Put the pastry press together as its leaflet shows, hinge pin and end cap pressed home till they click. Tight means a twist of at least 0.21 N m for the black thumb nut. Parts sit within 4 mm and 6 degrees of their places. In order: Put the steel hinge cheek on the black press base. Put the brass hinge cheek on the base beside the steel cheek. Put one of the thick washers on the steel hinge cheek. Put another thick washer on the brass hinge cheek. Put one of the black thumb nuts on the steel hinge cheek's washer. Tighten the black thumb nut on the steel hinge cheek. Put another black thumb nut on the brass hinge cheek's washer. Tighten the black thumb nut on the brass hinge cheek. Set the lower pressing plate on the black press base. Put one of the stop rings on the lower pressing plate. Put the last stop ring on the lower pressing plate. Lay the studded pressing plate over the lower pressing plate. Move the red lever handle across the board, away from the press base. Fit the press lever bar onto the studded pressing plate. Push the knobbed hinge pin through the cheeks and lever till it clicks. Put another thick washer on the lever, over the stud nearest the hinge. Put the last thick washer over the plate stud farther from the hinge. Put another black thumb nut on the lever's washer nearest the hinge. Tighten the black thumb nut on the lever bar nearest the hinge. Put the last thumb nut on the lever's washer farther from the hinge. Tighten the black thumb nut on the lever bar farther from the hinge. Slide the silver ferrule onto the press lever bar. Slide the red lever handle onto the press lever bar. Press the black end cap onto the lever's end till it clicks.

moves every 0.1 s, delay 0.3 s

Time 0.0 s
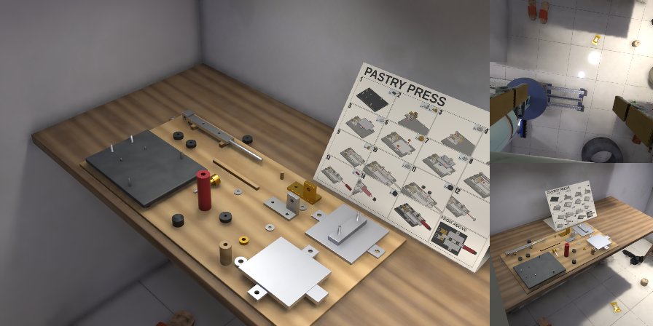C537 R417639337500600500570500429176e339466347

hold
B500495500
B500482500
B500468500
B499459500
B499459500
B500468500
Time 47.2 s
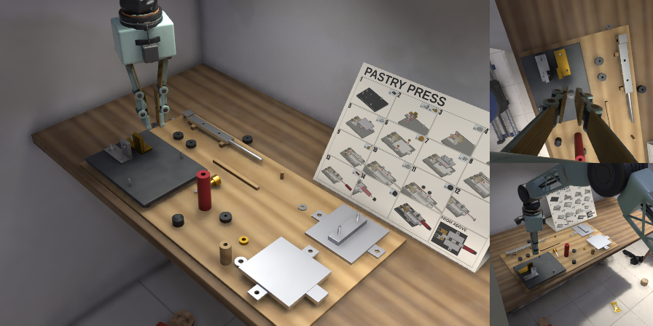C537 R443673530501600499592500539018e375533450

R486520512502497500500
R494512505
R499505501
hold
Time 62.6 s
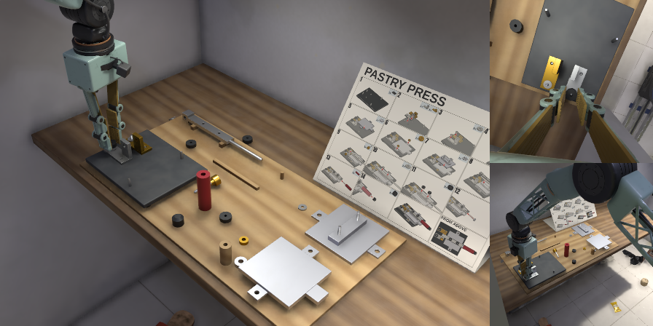C537 R416690533500600500439500421025e364531457

R500500501501540500500
R500500502501537500510
R501500502501520500508
R501500502501498500500
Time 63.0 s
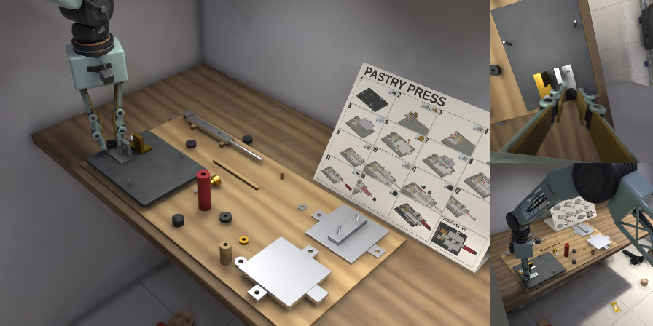C537 R416690533500600500404500471025e364531457

R500500499500478500500
R500500499500465500500
R500500500500460500500
R500500500500460500500
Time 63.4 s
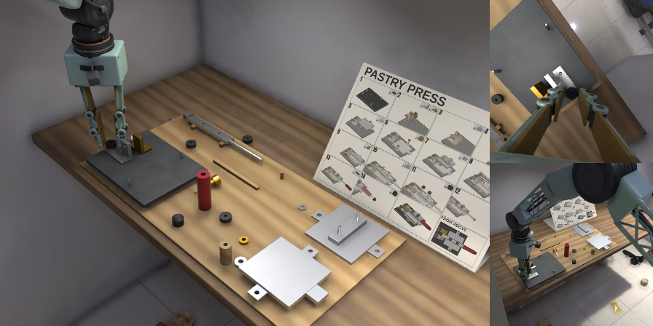C537 R416690534500600500400500500033e364531457

R500500500500460500500
R500500500500460500500
R500500500500460500500
R500500500500460500500
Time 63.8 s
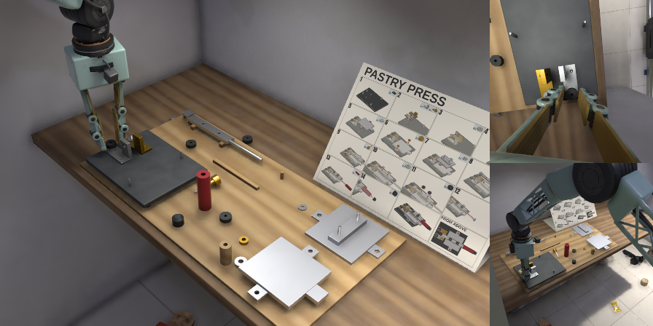C537 R416690534500600500416500446033e364531457

R500500500500460500500
R500500500500460500500
R500500500500460500500
R500500500500460500500
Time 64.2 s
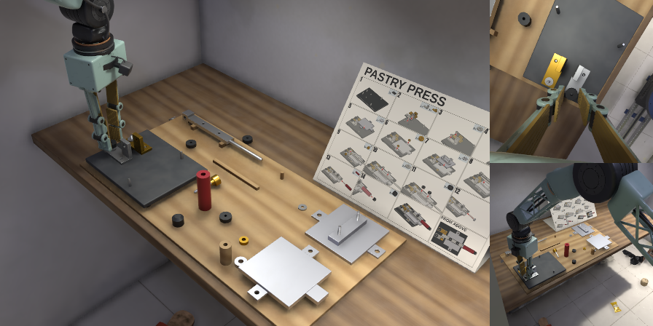C537 R416690534500600501463501407033e364531457

R500500500500460500500
R500499500500460500500
R500500500500471500467
R500501500500491500500
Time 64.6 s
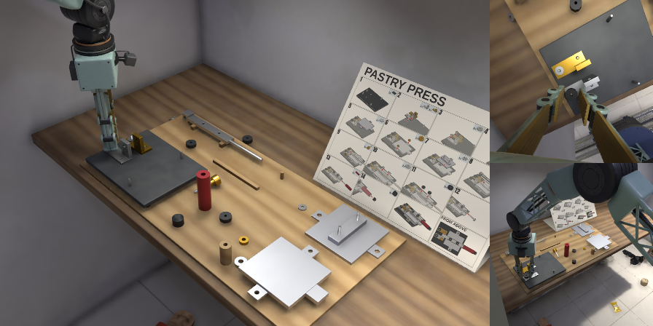C537 R416690534500600501523501403033e364531457

R500500500500512500500
R500500500500530500500
R500500500500539500500
R500500500500540500500
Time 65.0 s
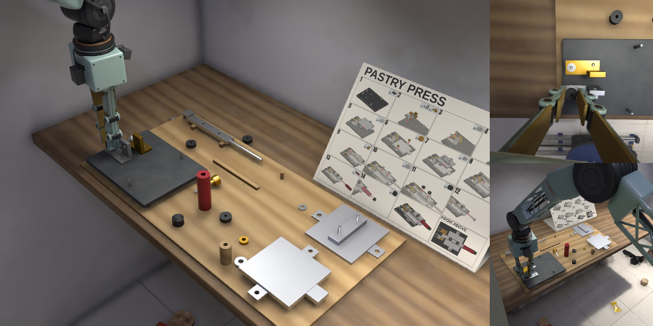C537 R416690534499600501559501420027e364531457

R500500500500540500500
R500500501500540500500
R500500501500541500500
R500500501500540500500
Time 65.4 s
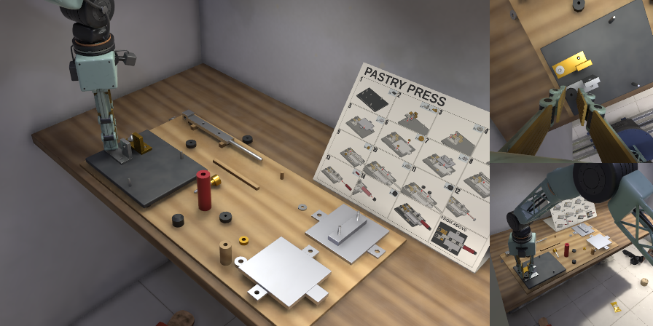C537 R416690533500600501511501401026e364531457

R500500501500540501500
R500500501500540501500
R500500501500540500500
R500500501500540500500
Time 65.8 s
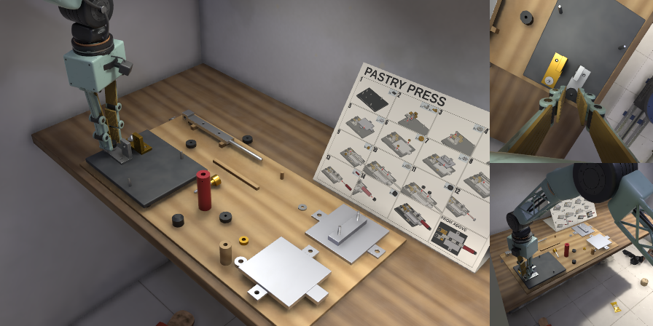C537 R416690533501600500452501412026e364531457

R501500501500540501500
R501500501501540501500
R501500501501537500510
R500500501501520500507
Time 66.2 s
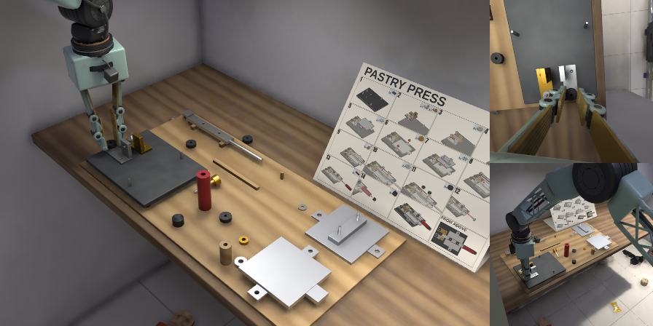C537 R416690533501600500414501450026e363531457

R501500501500498500500
R501500500500478500500
R500500500500465500500
R499500500500460500500
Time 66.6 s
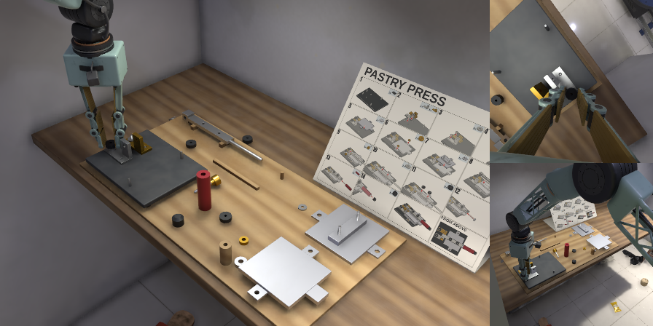C537 R415690534500600500400500504034e363531457

R500500500500459500500
R500500500500460500500
R500500500500460500500
R500500500500460500500
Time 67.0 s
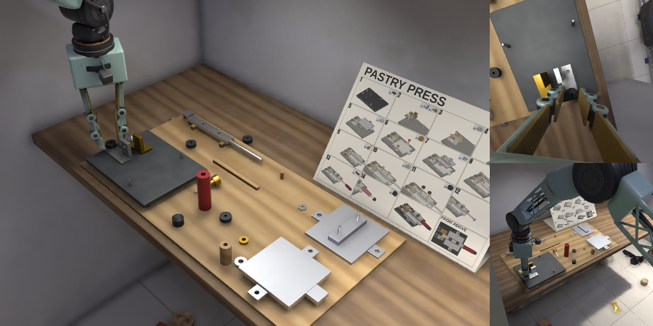C537 R416690533500600500406500467033e364531457

R500500500500460500500
R500500500500460500500
R500500500500460500500
R500500500500460500500
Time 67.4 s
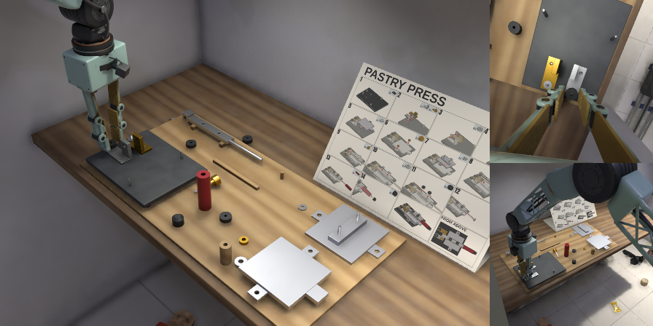C537 R416690534500600500442501418033e364531457

R500500500500460500500
R500500500500460500500
R500500500500460500500
R500500500500469500500
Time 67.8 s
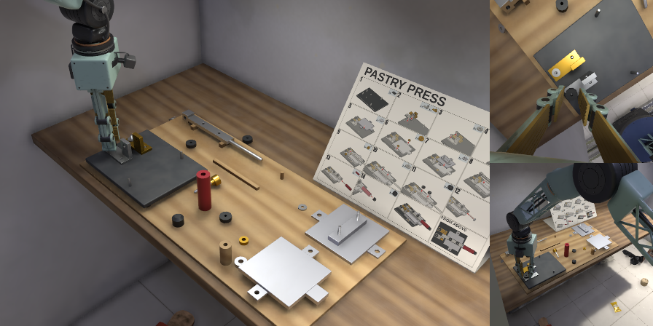C537 R416690534500600501508501400033e364531457

R500500500500485500500
hold
hold
R500500500500505500467
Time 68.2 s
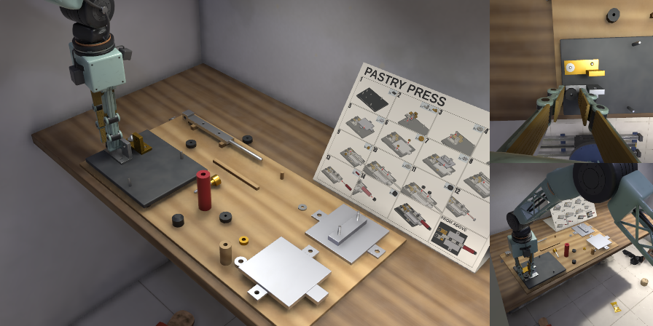C537 R416690534500600501560501420033e364531457

R500500500500511500500
R500500500500523500500
R500500500500534500500
R500500500500539500500
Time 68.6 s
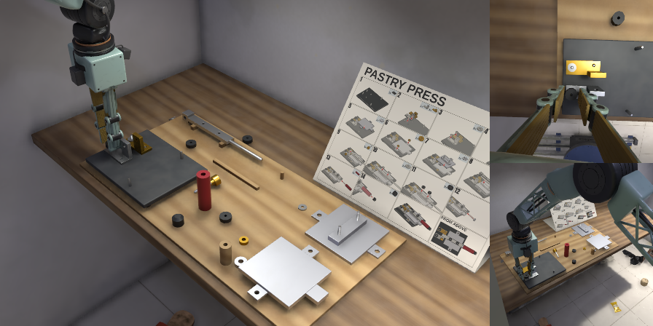C537 R416690534500600501561501420033e364531457

R500500500500540500500
R500500500500540500500
R500500501500540501500
R500500501500540501500
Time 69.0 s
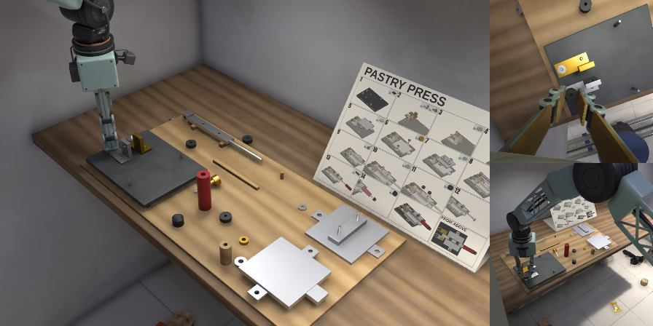C537 R416690533500600501519501402027e364531457

R500500501500540500500
R500500501500540500500
R500500501500540500500
R500500501500540500500
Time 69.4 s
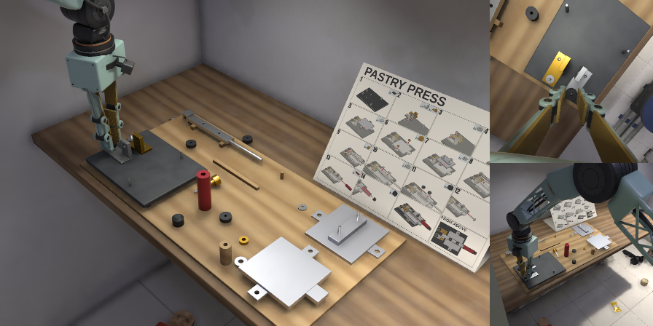C537 R416690533500600501459500409027e364531457

R500500501500540501500
R501500501501540501500
R501500501501540500500
R500500501500529500510
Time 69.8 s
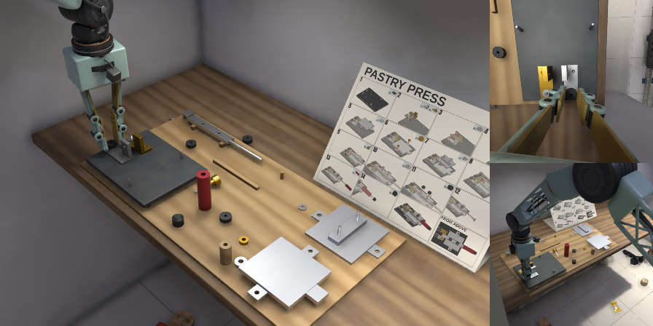C537 R416690533501600500418500443027e363531457

R500500501500509500506
R501500501500488500500
R501500501501471500500
R500501500500461500500
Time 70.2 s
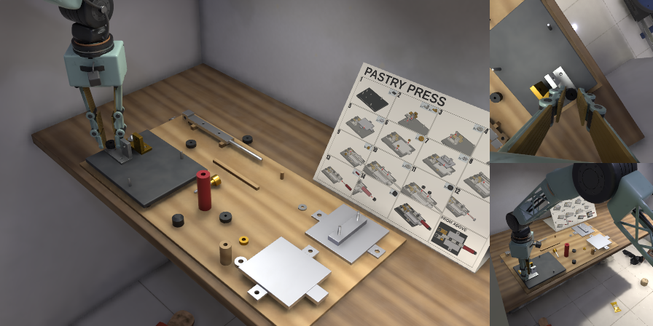C537 R415690533500600500400500499027e364531457

R500500500500459500500
R500500501500459500500
R500500500500460500500
R500500500500460500500
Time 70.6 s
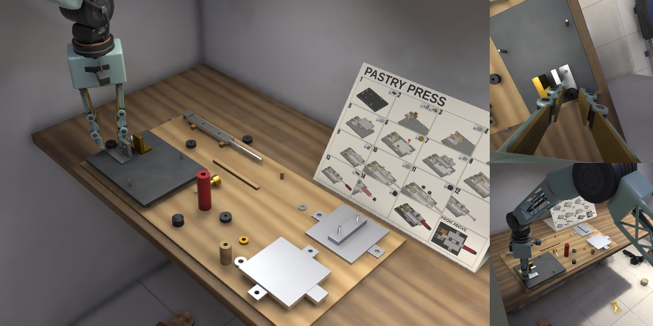C537 R416690533500600500406500467033e364532457

R500500500500460500500
R500500499500460500500
R500500500500460500500
R500500500500460500500
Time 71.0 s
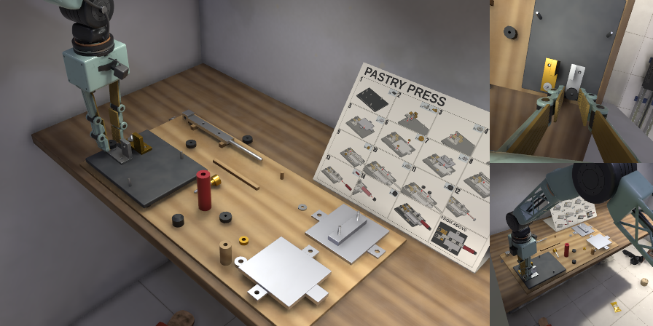C537 R416690534500600500442500418033e364532457

R500500500500460500500
R500500500500460500500
R500500500500460500500
R500500500500464500467
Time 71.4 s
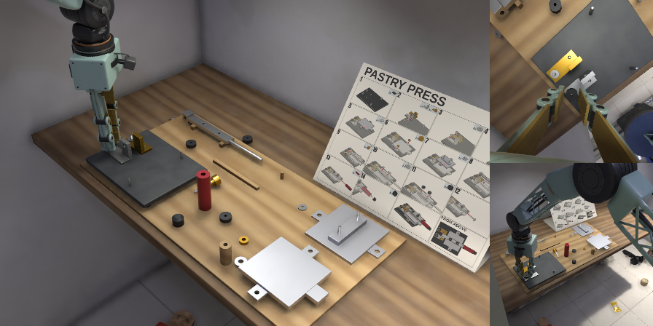C537 R416690534500600500500500400033e364531457

R500500500500481500500
R500500500500502500500
R500500500500521500500
R500500500500535500500
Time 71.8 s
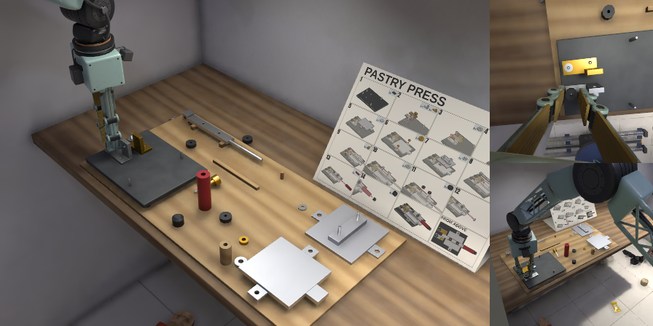C537 R416690534500600501556501417033e364532457

R500500500500540500500
R500500500500540500500
R500500500500540500500
R500500501500541500500
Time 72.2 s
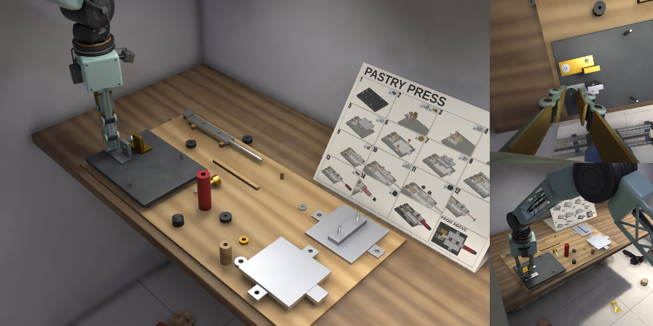C537 R416690533500600501534501406027e364531457

R500500501500541500500
R500500501500540500500
R500500501500539500500
R500500501500540501500
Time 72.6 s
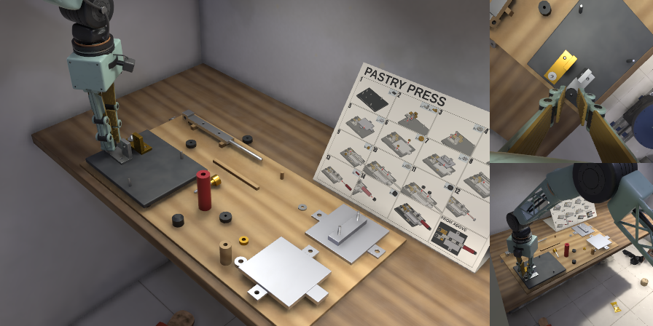C537 R416690533500600500481501402027e364531457

R500500501500540501500
R500500501500540500500
R500500501500540500500
R500500501500540501500
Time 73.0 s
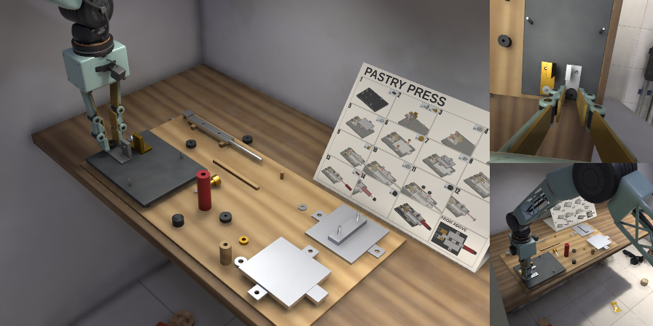C537 R416690533500600500422500437027e364531457

R501500501501529501510
R501500501501509500507
R501500501500488500500
R500500501500471501500
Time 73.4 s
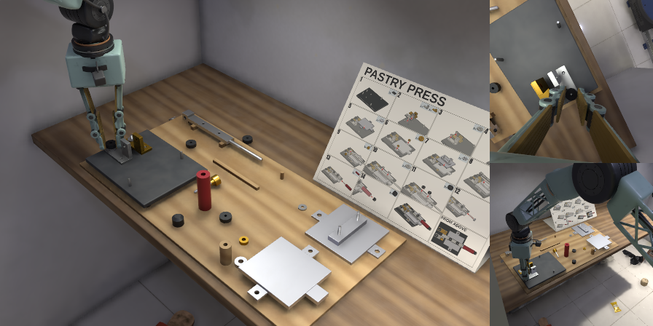C537 R416690533500600500400500493027e364532458

R500500500500462500500
R500500499500459500500
R499500500500459500500
R500500500500460500500
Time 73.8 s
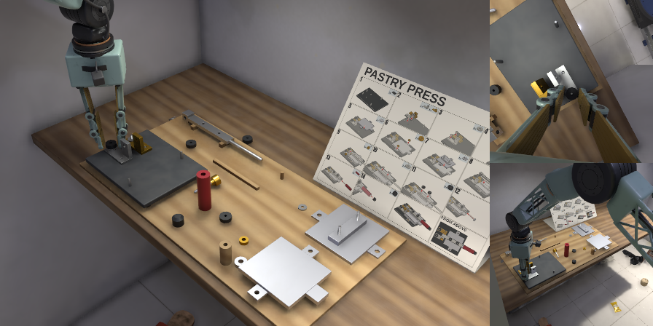C537 R416690534500600500402500482034e364532458

R500500500500460500500
R500500500500460500500
R500500500500460500500
R500500500500460500500
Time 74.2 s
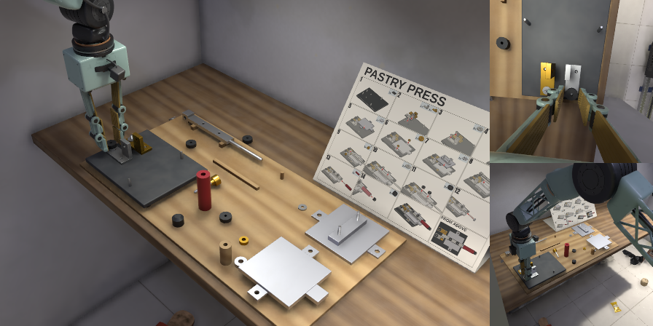C537 R416690534500600500430500428034e364532457

R500500500500460500500
R500500500500460500500
R500500500500460500500
R500500500500460500500
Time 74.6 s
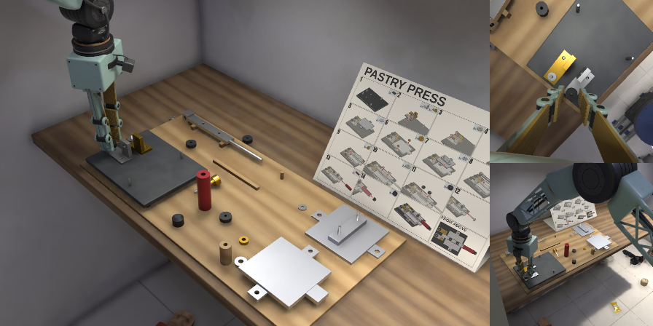C537 R416690534500600500485500401034e364531457

R500500500500463500466
hold
R500500500500502500500
R500500500500522500500
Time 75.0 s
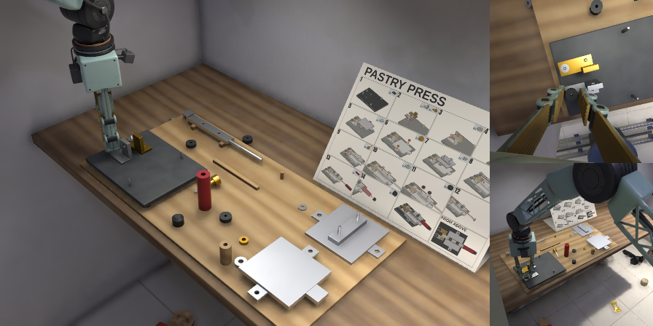C537 R416690534500600501545501411034e364532457

R500500500500535500500
R500500500500540500500
R500500500500541500500
R500500501500541500500
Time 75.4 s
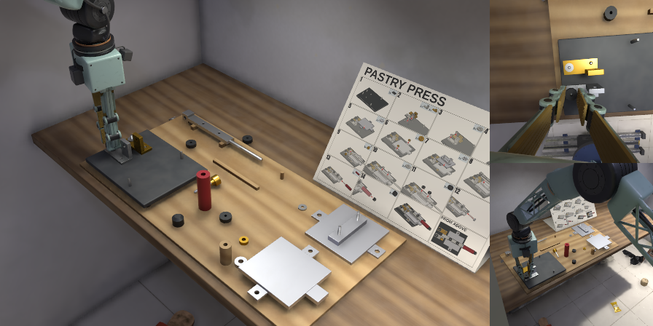C537 R416690533500600501548501412026e364531457

R500500501500540500500
R500500501500540500500
R500500501500540500500
R500500501500540501500
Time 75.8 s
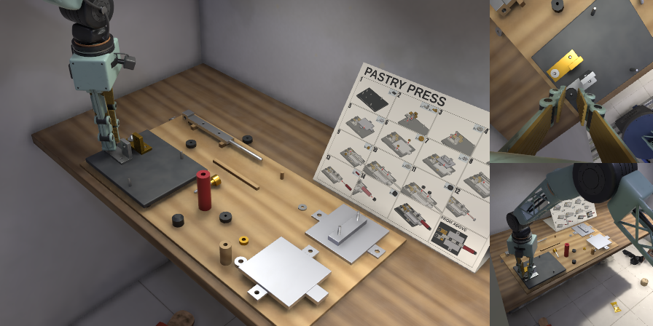C537 R416690533500600500488500401026e364531457

R500500501500540501500
R501500501500540500500
R500500501500540500500
R500500501500540500500
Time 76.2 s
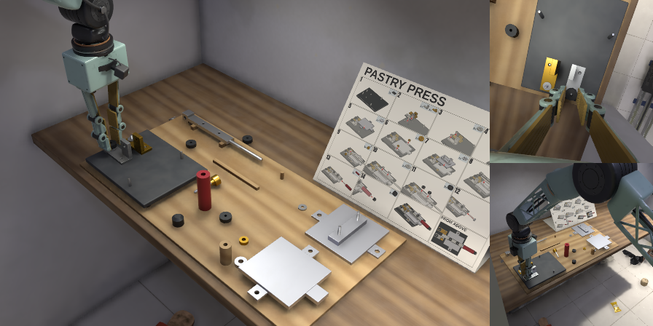C537 R416690533500600500433500426026e364531457

R500500501500540500500
R501500501500529500510
R501500501501509501507
R501500501501488500500
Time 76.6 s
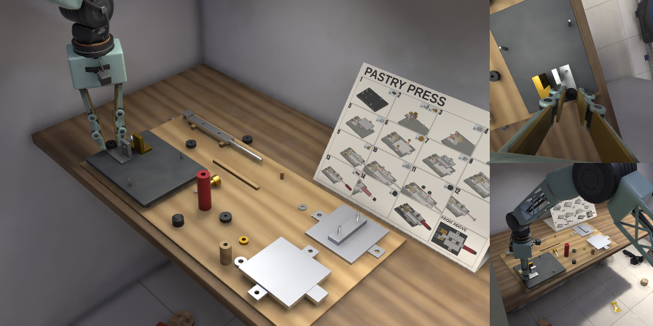C537 R416690533500600500402500478026e364532458

R500501500500470500500
R499500500500461500500
R500500500500460500500
R500500500500460500500
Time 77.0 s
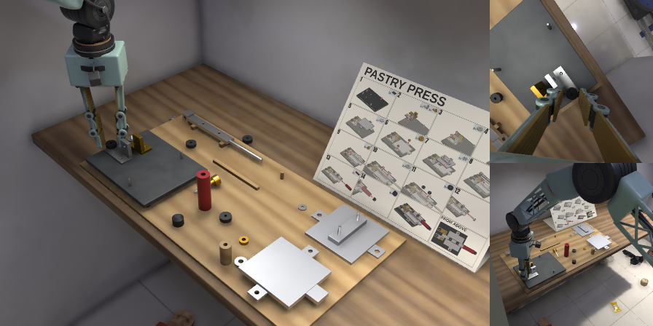C537 R416690534500600500400500496033e364532458

R500500500500460500500
R500500500500460500500
R500500500500460500500
R500500500500460500500
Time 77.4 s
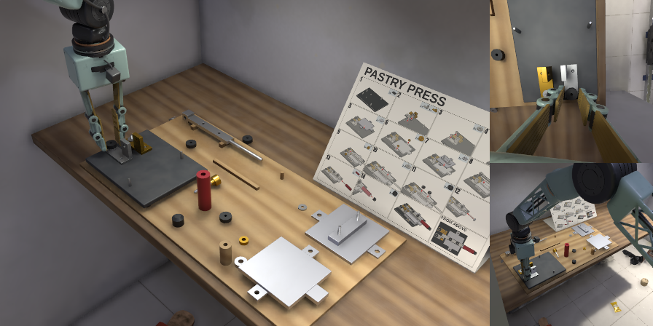C537 R416690534500600500420500440033e364532458

R500500500500460500500
R500500500500460500500
R500500500500460500500
R500500500500460500500
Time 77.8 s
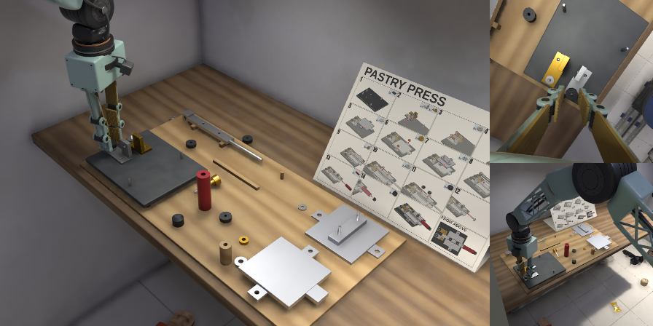C537 R416691534500600500470500405033e364532457

R500500500500460500500
R500500500500463500500
R500500500500477500500
R500500500500492500500
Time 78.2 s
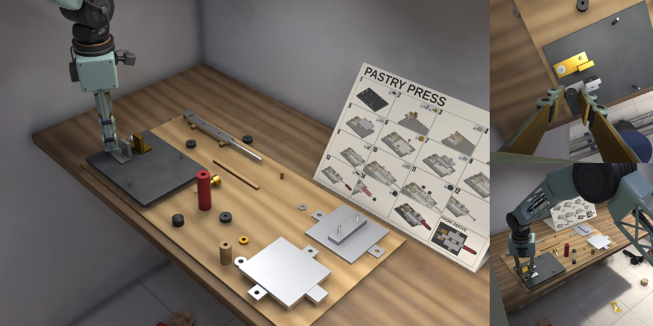C537 R416690534500600500530500405033e364532457

hold
hold
R500500500500504500467
R500500500500510500500
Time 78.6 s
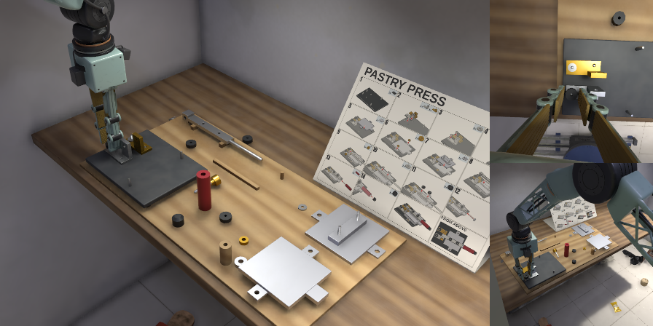C537 R416691534500600500562500422033e364532457

R500500500500523500500
R500500500500535500500
R500500500500540500500
R500500500500540500500
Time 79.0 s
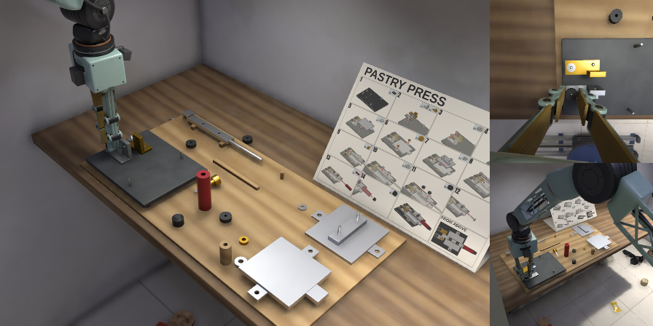C537 R416691534500600500557500418026e364532457

R500500500500540500500
R500500500500540500500
R500500501500540500500
R500500501500540500500
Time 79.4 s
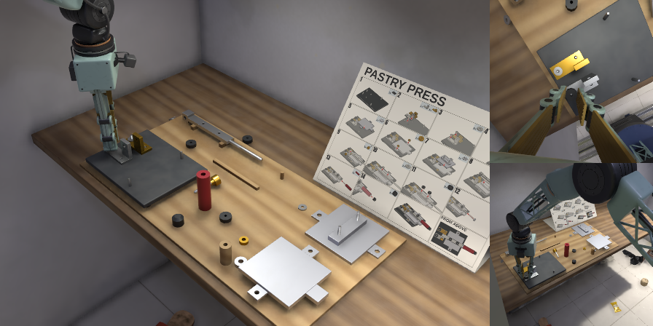C537 R416691533500600500503500400025e364532457

R500500501500540500500
R500500501501540500500
R500500501501540500500
R500500501500540500500
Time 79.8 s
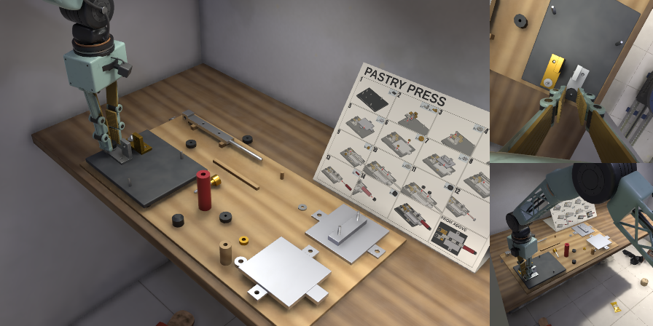C537 R416691533500600500445500416025e364532458

R500500501500540500500
R501500501501540500500
R501500501501529500510
R501500501500509500508
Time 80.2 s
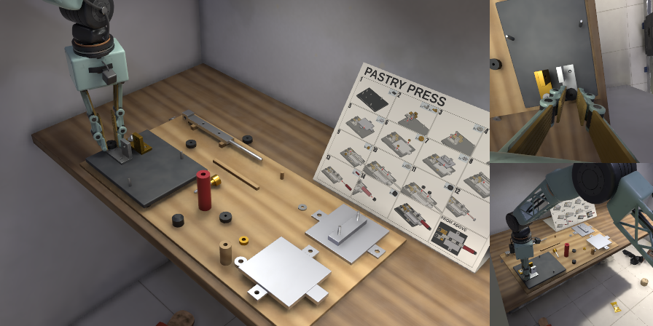C537 R416691533500600500407500464025e364532458

R501500501500488500500
R500500500501470500500
R499500500501461500500
R500500500500459500500
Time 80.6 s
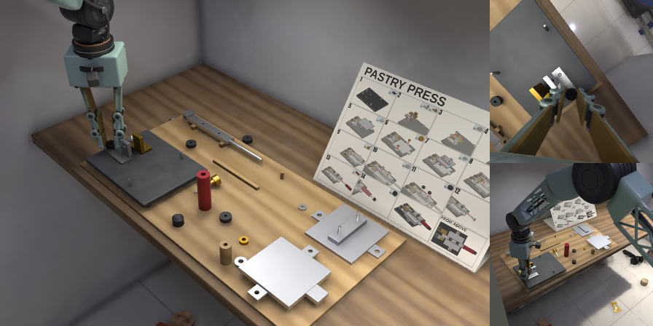C537 R416691534500600500400500503029e364532458

R500500500500460500500
R500500500500460500500
R500500500500460500500
R500500500500460500500
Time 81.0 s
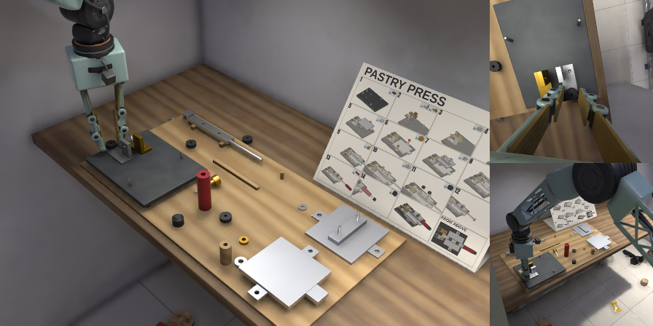C537 R416691534500600500412500452033e364532458

R500500500500460500500
R500499500500460500500
R500500500500460500500
R500500500500460500500
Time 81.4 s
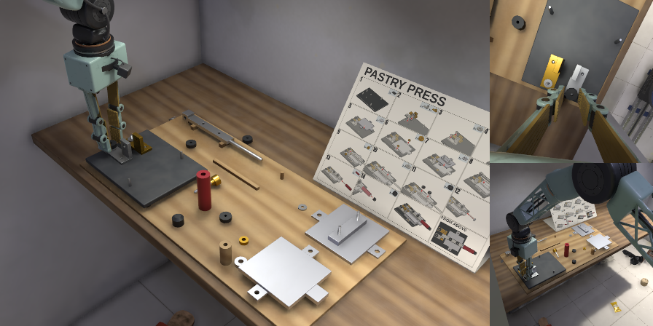C537 R416691534500600500449500414033e364532457

R500500500500460500500
R500500500500460500500
R500500500500463500467
hold
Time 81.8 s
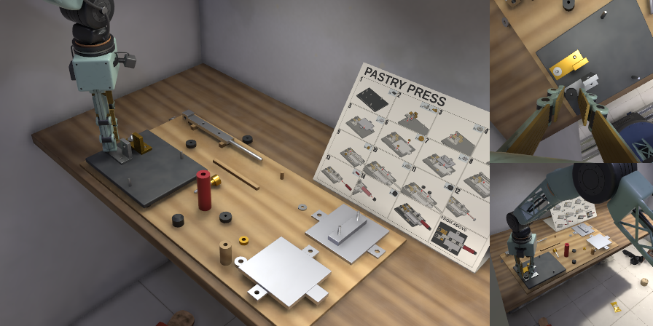C537 R416691533500600500508500400033e364532457

R500500500500502500500
R500500500500522500500
R500500500500535500500
R500500500500540500500
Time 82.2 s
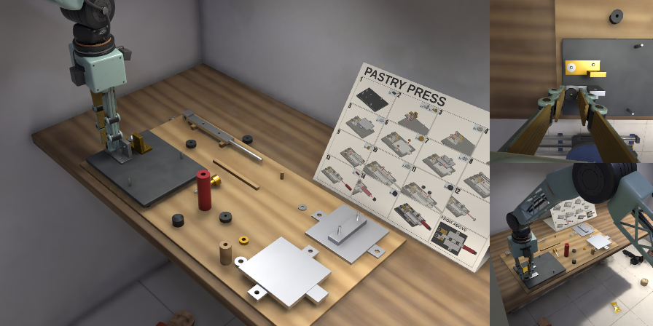C537 R416691534500600500560500420027e364532457

R500500500500541500500
R500500500500540500500
R500500500500540500500
R500500501500540500500
